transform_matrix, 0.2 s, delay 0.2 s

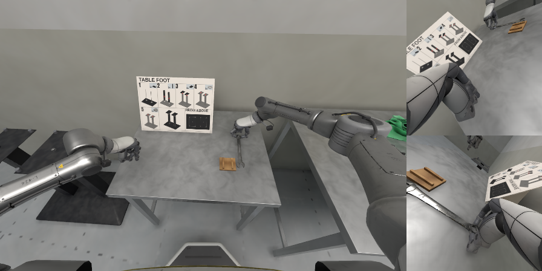R 703 -202 754, 0 6 -100, 11 99 6, 11, tips 17 32 122, 18 71 124, 7 48 68, -11 47 60. L 504 300 837, 0 0 -100, -82 57 0, 0, tips 22 -47 87, 19 -51 134, 6 -47 80, -11 -43 72. Base. Head 0 48. Camera 134 1 1402, 67 0 -74, 0 -100 0
right matrix: -0.994 0.108 0.002 0.703 0.107 0.993 0.056 -0.202 0.004 0.056 -0.998 0.754; gripper: 0.011; thumb: 0.017 0.032 0.122; index: 0.018 0.071 0.124; middle: 0.007 0.048 0.068; ring: -0.011 0.047 0.060
left matrix: -0.572 -0.820 0.001 0.504 -0.820 0.572 -0.003 0.300 0.002 -0.002 -1.000 0.837; gripper: 0.000; thumb: 0.022 -0.047 0.087; index: 0.019 -0.051 0.134; middle: 0.006 -0.047 0.080; ring: -0.011 -0.043 0.072
base: 0.000 0.000 0.000
head: 0.001 0.837

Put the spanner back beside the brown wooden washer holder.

right matrix: -0.994 0.108 0.003 0.703 0.108 0.993 0.056 -0.202 0.003 0.056 -0.998 0.754; gripper: 0.032; thumb: 0.014 0.015 0.122; index: 0.017 0.081 0.124; middle: 0.007 0.046 0.078; ring: -0.011 0.045 0.068
left thumb: 0.022 -0.047 0.086; index: 0.018 -0.051 0.135; middle: 0.007 -0.047 0.081; ring: -0.011 -0.043 0.073
head: -0.001 0.836
